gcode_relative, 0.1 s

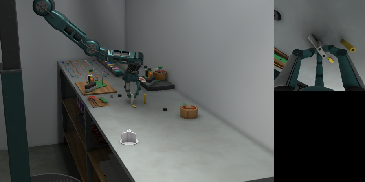R 545 -79 846, 0 0 -100, 33 -94 0, 12, tips 0 -12 151, 17 10 154, -10 6 151. Base. Camera -117 -2298 1526, 29 92 -27, 95 -30 0

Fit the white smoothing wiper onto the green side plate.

G91 G1 X0.3 Y0.0 Z5.6 A0.0 B0.0 C0.0 S0.0
